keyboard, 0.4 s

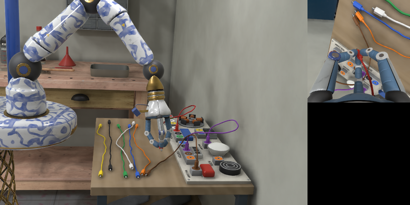R 54 482 1199, 16 94 -32, -9 33 94, 7, tips 0 -11 145, 10 6 145, -10 4 145. Base. Camera 562, 2 27 96, 100 -6 0

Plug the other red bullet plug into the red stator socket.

> d4 r86 w36 i2 e8 l13 thumb 0 1 -1 index -2 -1 -1 middle 2 -1 -1
